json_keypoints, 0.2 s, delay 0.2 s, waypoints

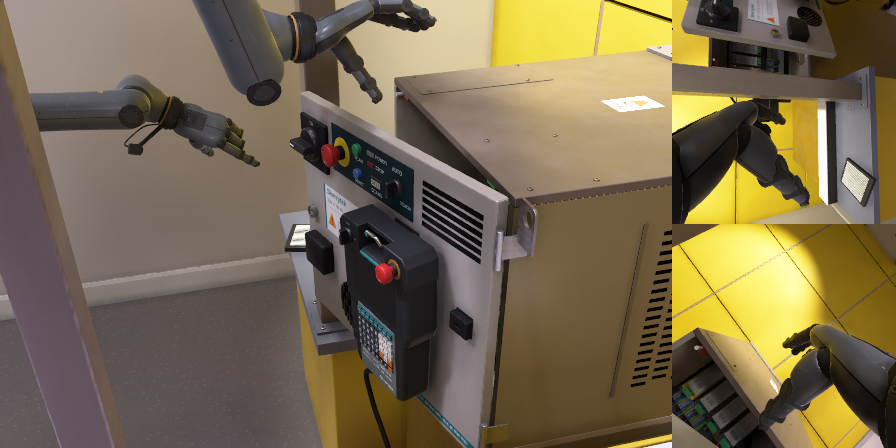R 664 83 1192, 76 -7 -64, 62 33 71, 96, tips 17 -13 122, 29 106 123, 6 107 125, -18 107 121. L 426 452 926, 48 49 -73, -76 64 -7, 70, tips 17 12 122, 29 -105 124, 6 -44 75, -13 -40 67. Camera 395 -837 1456, 16 86 -48, 98 -21 -5
{"right": {"points": [572.1, 90.8, 1269.2, 627.6, 63.6, 1151.1, 700.0, 101.8, 1233.3], "thumb": [16.9, -12.7, 121.9], "index": [29.1, 106.0, 123.5], "middle": [5.6, 107.0, 124.6], "ring": [-18.0, 106.8, 121.1]}, "left": {"points": [367.8, 392.6, 1012.9, 391.2, 480.5, 922.4, 460.2, 422.5, 929.2], "thumb": [16.6, 12.5, 122.0], "index": [29.0, -105.2, 123.7], "middle": [5.6, -43.7, 75.1], "ring": [-13.1, -40.1, 66.8]}}

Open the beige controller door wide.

{"right": {"points": [571.8, 90.4, 1268.7, 627.9, 63.9, 1150.7, 699.9, 101.1, 1233.6], "thumb": [16.8, -12.7, 121.9], "index": [29.1, 105.9, 123.5]}, "left": {"points": [397.9, 553.1, 1041.9, 412.9, 589.5, 919.8, 493.1, 571.7, 957.9], "thumb": [16.6, 12.7, 122.0], "index": [29.1, -105.4, 124.2], "middle": [5.6, -43.5, 75.3], "ring": [-13.2, -40.0, 66.6]}}
